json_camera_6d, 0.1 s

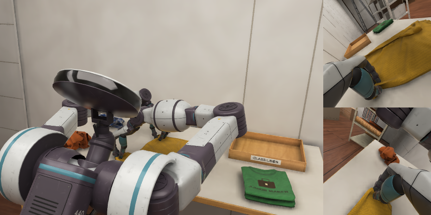R -214 237 1462, -2 95 31, -90 -15 41, 0, tips 21 48 154, 30 68 156, 5 66 155. L -17 172 1692, -2 95 30, -93 -13 35, 6, tips 22 -43 153, 29 -69 154, 6 -68 154. Base. Camera 1487, 3 -95 -30
{"right": {"position": [-0.214, 0.237, 1.462], "rotation": [-0.435, 0.266, -0.860, -0.900, -0.150, 0.408], "gripper": 0.000, "thumb": [0.021, 0.048, 0.154], "index": [0.030, 0.068, 0.156], "middle": [0.005, 0.066, 0.155]}, "left": {"position": [-0.017, 0.172, 1.692], "rotation": [-0.377, 0.272, -0.886, -0.926, -0.133, 0.353], "gripper": 0.006, "thumb": [0.022, -0.043, 0.153], "index": [0.029, -0.069, 0.154], "middle": [0.006, -0.068, 0.154]}, "base": [0.000, 0.000, 0.000]}

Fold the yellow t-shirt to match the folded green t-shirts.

{"right": {"position": [-0.211, 0.240, 1.463], "rotation": [-0.434, 0.266, -0.861, -0.901, -0.146, 0.409], "gripper": 0.000, "thumb": [0.021, 0.054, 0.153], "index": [0.030, 0.062, 0.154], "middle": [0.005, 0.062, 0.154]}, "left": {"position": [-0.016, 0.176, 1.693], "rotation": [-0.377, 0.270, -0.886, -0.926, -0.136, 0.353], "gripper": 0.000, "thumb": [0.022, -0.047, 0.153], "index": [0.030, -0.066, 0.155], "middle": [0.006, -0.064, 0.154]}, "base": [0.000, 0.000, 0.000]}
